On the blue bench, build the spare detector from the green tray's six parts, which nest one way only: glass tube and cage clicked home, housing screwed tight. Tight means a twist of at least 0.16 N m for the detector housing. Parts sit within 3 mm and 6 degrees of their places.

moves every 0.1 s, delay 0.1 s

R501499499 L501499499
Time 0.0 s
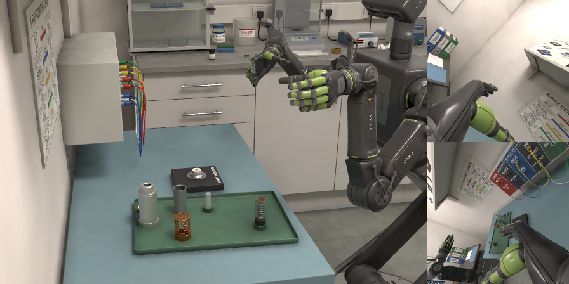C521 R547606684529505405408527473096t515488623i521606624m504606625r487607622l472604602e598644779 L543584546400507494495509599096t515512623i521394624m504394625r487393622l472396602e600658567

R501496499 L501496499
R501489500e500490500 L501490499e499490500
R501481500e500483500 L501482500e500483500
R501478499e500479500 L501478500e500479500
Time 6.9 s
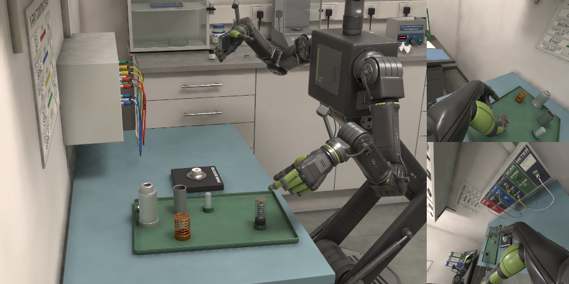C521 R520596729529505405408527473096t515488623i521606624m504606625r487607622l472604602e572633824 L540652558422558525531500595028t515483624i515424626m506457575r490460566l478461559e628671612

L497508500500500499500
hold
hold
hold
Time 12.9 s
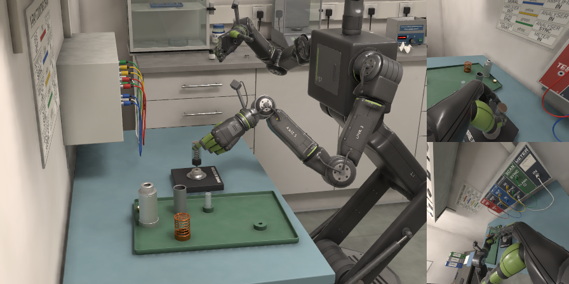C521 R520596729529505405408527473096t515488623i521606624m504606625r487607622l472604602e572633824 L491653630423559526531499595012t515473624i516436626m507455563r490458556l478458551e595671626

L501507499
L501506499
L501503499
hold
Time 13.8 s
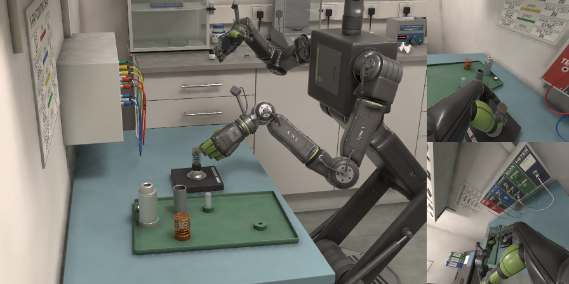C521 R520596729529505405408527473096t515488623i521606624m504606625r487607622l472604602e572633824 L491657630423559526531499595014t516474624i515436626m507455563r490457556l478458551e597672627

Lt500505500i500495500
Lt500506500i500492500m500501505r500502504l501502503
Lt500502500i500495500m500502507r500501504l500501503
Lt500499500i500498500m500502508r500502507l501502505
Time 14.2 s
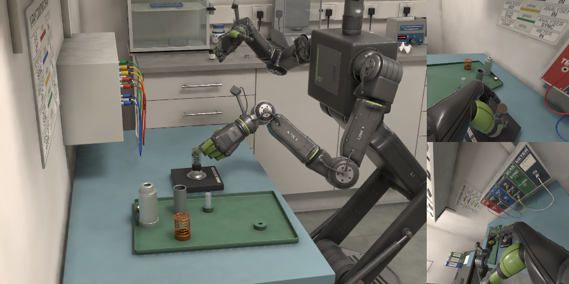C521 R520596729529505405408527473096t515488623i521606624m504606625r487607622l472604602e572633824 L491656630423559526531499595022t515479624i515429626m507456565r490458558l478459553e597672627

Lm499500506l500501503
L501495500m499499504r500500504l500500502
L500490500m500499503r500500502l500500502
L500486500499500500500r500500502
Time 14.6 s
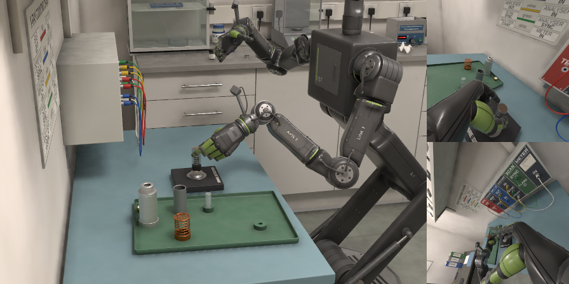C521 R520596729529505405408527473096t515488623i521606624m504606625r487607622l472604602e572633824 L491655631423559526531499595020t516478624i515428626m506457573r490459564l478460556e596671627

L500485500t499500500e492493491
L500486500r500500502l500500502e492492489
L501489499
hold
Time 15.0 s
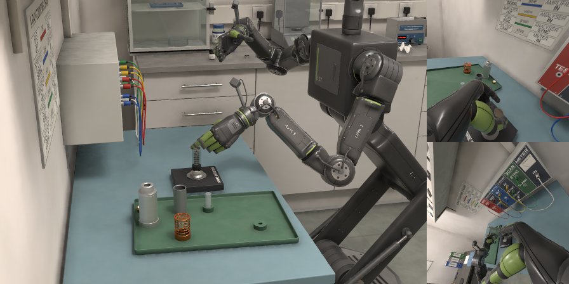C521 R520596729529505405408527473096t515488623i521606624m504606625r487607622l472604602e572633824 L491649631423559525531500595020t515478624i515428626m507457574r490459566l478460559e592669624

Ll501501501
L501499500500500501500
hold
L501499499
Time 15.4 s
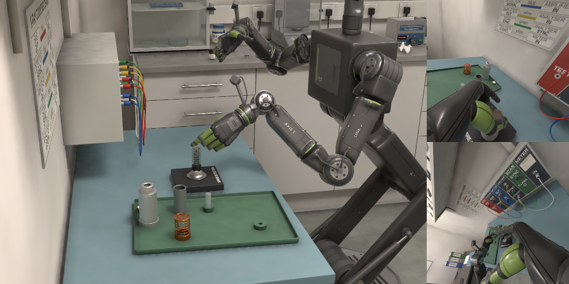C521 R520596729529505405408527473096t515488623i521606624m504606625r487607622l472604602e572633824 L491649631423559525531500595020t515478624i515428626m507457574r490459566l479461560e592669624

L501499499500500499500t500495500i499506500
L500499499498500495500
L499498500497500492500t500495500i500507500
L499497500497500490500t500496500i501507500
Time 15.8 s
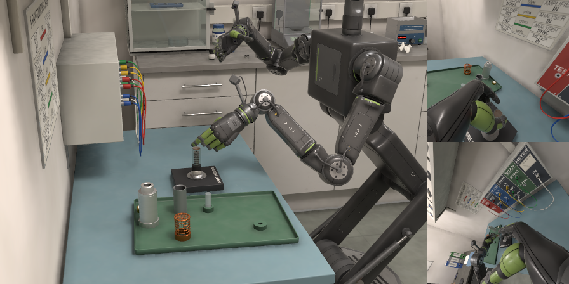C521 R520596729529505405408527473096t515488623i521606624m504606625r487607622l472604602e572633824 L491649631426563524531500595014t515474624i515433626m507457574r490459566l479461560e589667624

L499498500497500489500t500496500i501507500e482486491
L500498500496500489500t500496500i501507500e483482486
L500498499496500490500t500496500i501507500
L499498499497500490500t500495500i501507500
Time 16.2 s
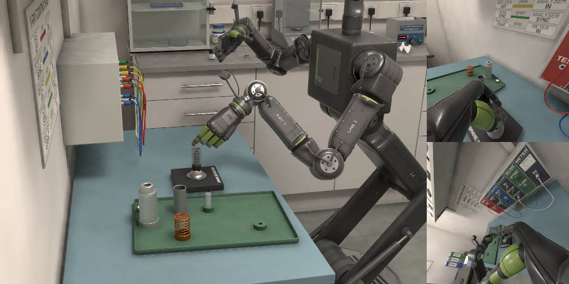C521 R520596729529505405408527473096t515488623i521606624m504606625r487607622l472604602e572633824 L490648631437575520531500595005t515469624i516441626m507456574r490459566l479461560e582660621

L499498500497500489500t500495500i501507499
L499497501497500489500t500495500e483486499
L500498500497500491500t500495500i500503499e486485494
L501501499498500494500t500495500
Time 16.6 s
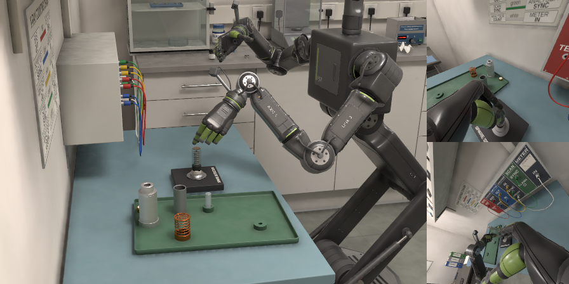C521 R520596729529505405408527473096t515488623i521606624m504606625r487607622l472604602e572633824 L490648631450585517531500595000t515463625i517449625m507456574r490459566l479461560e575655620

L501503499t500495500
L501505500t500498499
L501505499t500493498i501507498m500500499r500500499l500500499
L501505499t500495498i501506498m500500497r500500497l500500497
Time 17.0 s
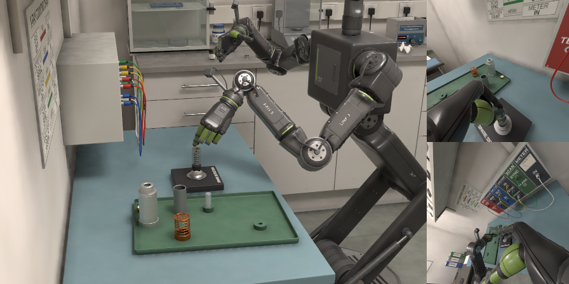C521 R520596729529505405408527473096t515488623i521606624m504606625r487607622l472604602e572633824 L490651631453587516531499595000t515461625i516448626m507456574r490459566l479461560e575655620

L501505499
L501507499t501490497i502510497m500500497r500500497l501500497
L501509499t500492498i501505499m500500498r500500498l500499498
L500511499i501504499l500499499
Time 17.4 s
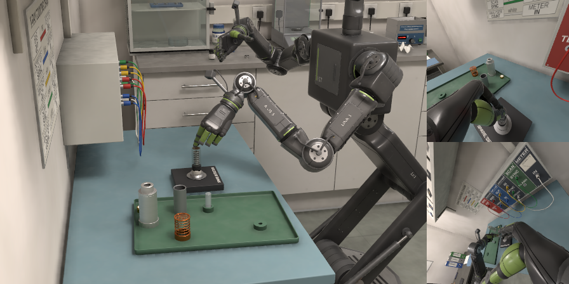C521 R520596729529505405408527473096t515488623i521606624m504606625r487607622l472604602e572633824 L490651631452586516531500595000t517461625i517451625m507456571r490459563l479461557e576655620

L500512498t499485495i502512495m500500497r500499498l500499499
L500500499500500500500t498487495i502511496m500500497r500500497l500499498
L499499499500500499500t498486494i502514494m500500497r500500497
Li501513494m500500497r500500497l500499498
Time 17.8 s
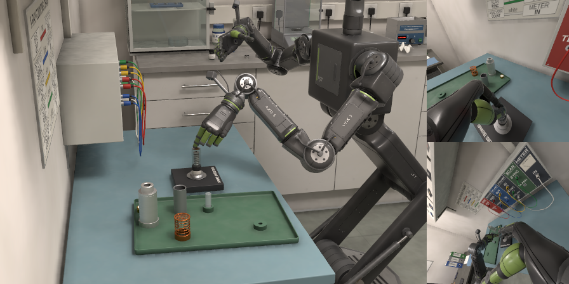C521 R520596729529505405408527473096t515488623i521606624m504606625r487607622l472604602e572633825 L490651631452586516531500595000t517458624i519449626m507456567r490459560l478460555e576655620

Lt500487494m500500497r500499497l500499498
Lt500488494i498511494l500499498
Lt499489495i498511495m500499498l500499498
Lt499491496i498509496m500499498r499499498l500499498
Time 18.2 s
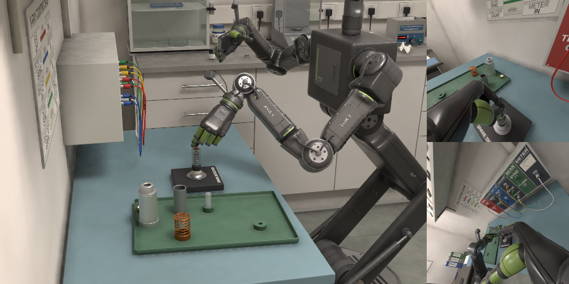C521 R520596729529505405408527473096t515488623i521606624m504606625r487607622l472604602e572633824 L490652631452586516531500595000t517458623i522449625m507456564r490458557l478458552e576655620

L501492499t498500499i497501500m500499498
L502482499i497501500m500500501r500499500l501501501
L502482500m500500503r500500502l501501502
Lm500501504r500501503l501502503
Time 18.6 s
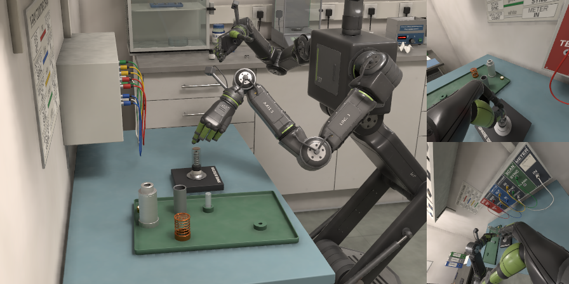C521 R520596729529505405408527473096t515488623i521606624m504606625r487607622l472604602e572633824 L490646631452586516532500595000t515460623i518448626m507455564r490458557l478459552e573653620

Lt499497499i500503499m500501503r500501503
Li500502499m500500502l500501502
Lt500497499i501502499
L501496495t500502500i500497500m500500502r500500502l500500501
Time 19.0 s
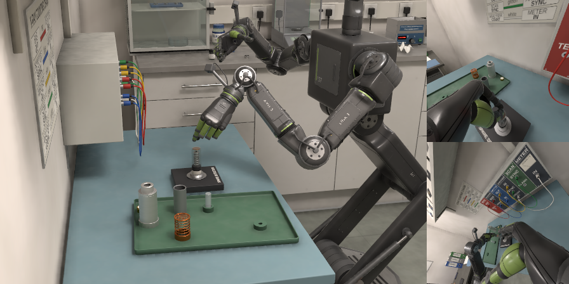C521 R520596729529505405408527473096t515488623i521606624m504606625r487607622l472604602e572633824 L490646631452586516531500595000t515460623i518448626m507456567r490459560l478460554e573653620

L501492490t500515502i499484503m500501504l501501502
L501493480501501503500t500526501i499473501m500500506r500500504l501501504
L502498469502501507500t500526501i497474500m500500506l500501504
L503503458504502510500t500516500i498484498l500500503e529510476
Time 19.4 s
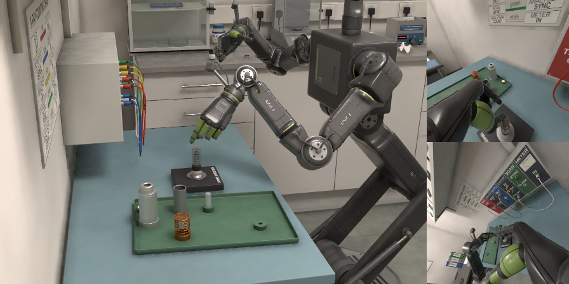C521 R520596729529505405408527473096t515488623i521606624m504606625r487607622l472604602e572633824 L490644623448584518532500595026t515482624i517425627m507456573r490459563l479461558e577654616

L504506452505502512500t500506500i498494499r500500502e535511474
L504506449505502513500
L503507449504503513500t500499500r500501501
L502509449504503513500i500501500r500501501
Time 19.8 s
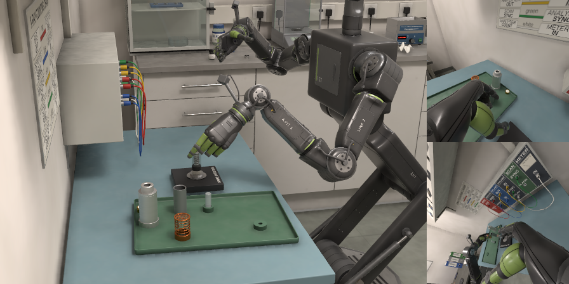C521 R520596729529505405408527473096t515488623i521606624m504606625r487607622l472604602e572633824 L490647601435572526536499593035t515488624i515419626m507456575r490459565l479461559e592658606

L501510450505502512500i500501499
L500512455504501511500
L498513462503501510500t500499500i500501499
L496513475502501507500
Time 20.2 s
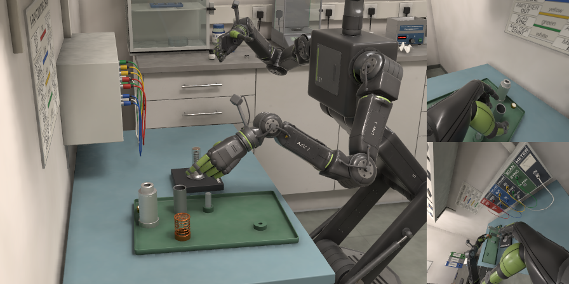C521 R520596729529505405408527473096t515488623i521606624m504606625r487607622l472604602e572633824 L489652582425558532539500592034t515487624i515420625m507456575r490460566l479461559e602660601

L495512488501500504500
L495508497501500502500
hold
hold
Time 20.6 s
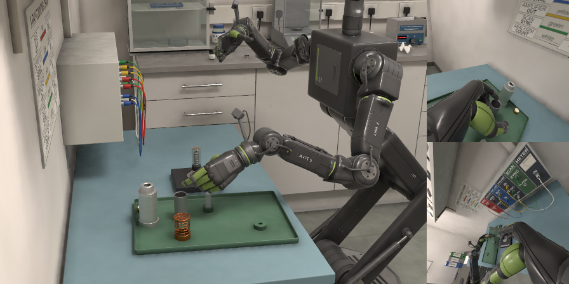C521 R520596729529505405408527473096t515488623i521606624m504606625r487607622l472604602e572633824 L487655579423555533539500592033t515486624i515421625m507456575r490460566l479461559e602660602

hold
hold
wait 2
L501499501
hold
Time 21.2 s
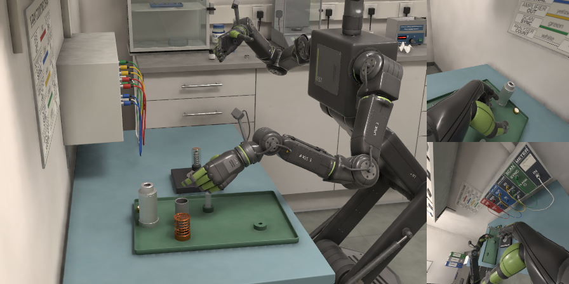C521 R520596729529505405408527473096t515488623i521606624m504606625r487607622l472604602e572633824 L487655579423555533539500592033t515486624i515421625m507456575r490460566l479461559e602660602

hold
L501495499500498500500
L501490498500496500500
L502491499500491500500
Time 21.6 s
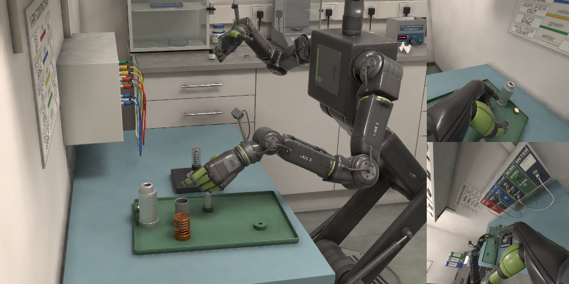C521 R520596729529505405408527473096t515488623i521606624m504606625r487607622l472604602e572633824 L487654579422555531537500593033t515486624i515421625m507456575r490460566l479461559e601660602

L503494499500485500500e491507514
L503496499500480500500e487509520
L502496499500478501500
L502497499500477501500
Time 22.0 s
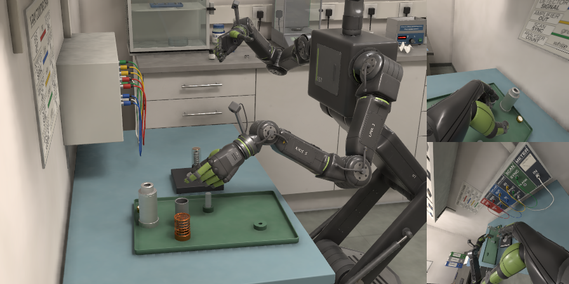C521 R520596729529505405408527473096t515488623i521606624m504606625r487607622l472604602e572633824 L488652577417555512514500599033t515486624i515421625m507456575r490460566l479461559e596664611

L503497498500476500500
L502498498500475500500
L502498499500476500500e478494515
L501499499500476500500e480487502
